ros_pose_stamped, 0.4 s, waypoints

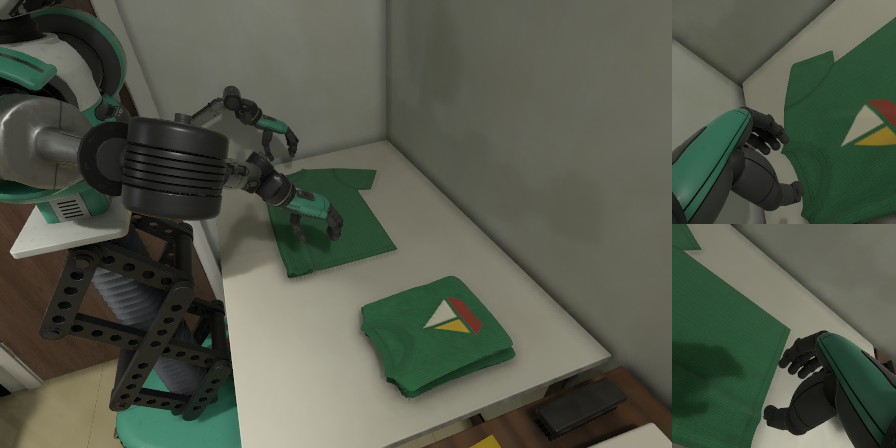R 426 -135 878, 0 1 -100, 100 -4 0, 50, tips 15 14 124, 21 79 125, 4 79 125, -12 80 121, -28 82 109. L 432 284 879, 0 0 -100, -100 -1 0, 50, tips 15 -14 124, 21 -80 125, 4 -79 125, -12 -80 122, -28 -82 109. Base. Camera 305 -790 1419, 20 76 -62, 95 -31 -8
right_pose: {position: {x: 0.4264, y: -0.1347, z: 0.8778}, orientation: {x: -0.722, y: -0.692, z: -0.003, w: 0.004}}
right_gripper: {position: 0.0498}
right_thumb: {thumb_x: 0.0152, thumb_y: 0.0143, thumb_z: 0.1242}
right_index: {index_x: 0.0211, index_y: 0.0790, index_z: 0.1250}
right_middle: {middle_x: 0.0036, middle_y: 0.0790, middle_z: 0.1249}
right_ring: {ring_x: -0.0123, ring_y: 0.0799, ring_z: 0.1214}
right_little: {little_x: -0.0280, little_y: 0.0819, little_z: 0.1092}
left_pose: {position: {x: 0.4315, y: 0.2836, z: 0.8792}, orientation: {x: 0.710, y: -0.704, z: -0.002, w: 0.000}}
left_gripper: {position: 0.0499}
left_thumb: {thumb_x: 0.0148, thumb_y: -0.0145, thumb_z: 0.1243}
left_index: {index_x: 0.0209, index_y: -0.0797, index_z: 0.1255}
left_middle: {middle_x: 0.0040, middle_y: -0.0792, middle_z: 0.1249}
left_ring: {ring_x: -0.0125, ring_y: -0.0799, ring_z: 0.1220}
left_little: {little_x: -0.0280, little_y: -0.0816, little_z: 0.1093}
base: {forward: 0.0000, left: 0.0000, turn_left: 0.000}

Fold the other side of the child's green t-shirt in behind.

right_pose: {position: {x: 0.5321, y: -0.1377, z: 0.8334}, orientation: {x: -0.707, y: -0.708, z: -0.001, w: 0.004}}
right_gripper: {position: 0.0501}
right_thumb: {thumb_x: 0.0151, thumb_y: 0.0140, thumb_z: 0.1240}
right_index: {index_x: 0.0212, index_y: 0.0794, index_z: 0.1250}
right_middle: {middle_x: 0.0036, middle_y: 0.0792, middle_z: 0.1249}
right_ring: {ring_x: -0.0126, ring_y: 0.0791, ring_z: 0.1216}
right_little: {little_x: -0.0279, little_y: 0.0821, little_z: 0.1091}
left_pose: {position: {x: 0.5405, y: 0.2785, z: 0.8338}, orientation: {x: 0.710, y: -0.704, z: 0.002, w: 0.004}}
left_thumb: {thumb_x: 0.0146, thumb_y: -0.0145, thumb_z: 0.1242}
left_index: {index_x: 0.0209, index_y: -0.0794, index_z: 0.1252}
left_middle: {middle_x: 0.0039, middle_y: -0.0791, middle_z: 0.1250}
left_ring: {ring_x: -0.0126, ring_y: -0.0805, ring_z: 0.1228}
left_little: {little_x: -0.0280, little_y: -0.0817, little_z: 0.1092}
